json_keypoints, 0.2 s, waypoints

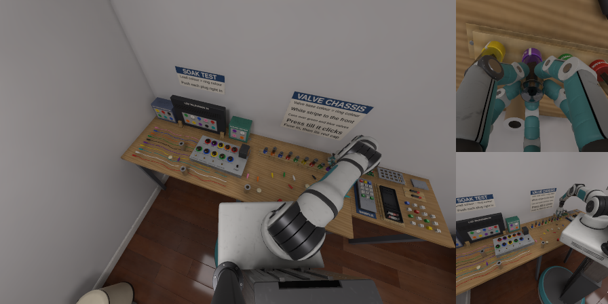R 496 -554 94, 0 1 -100, 90 44 0, 22, tips 0 -19 146, 18 -6 146, 11 16 146, -11 15 146, -18 -6 147. Base. Camera 13 182 1017, 55 -1 -84, -2 -100 0
{"arm": {"points": [496.6, -554.6, 213.9, 477.4, -563.3, 93.9, 515.3, -544.7, 93.9], "thumb": [0.0, -19.0, 146.3], "index": [17.9, -6.0, 146.4], "middle": [11.5, 15.6, 146.0], "ring": [-11.1, 15.3, 145.9], "little": [-18.0, -5.7, 146.6]}, "base": [0.0, 0.0, 0.000]}

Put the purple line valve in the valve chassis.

{"arm": {"points": [496.2, -554.2, 228.9, 484.2, -560.0, 108.9, 508.5, -548.0, 108.9], "thumb": [0.0, -4.5, 138.0], "index": [-1.9, 0.9, 133.7], "middle": [-0.6, -0.7, 134.7], "ring": [0.4, -0.9, 133.8], "little": [1.8, 0.2, 133.8]}, "base": [-0.2, 0.3, 0.000]}
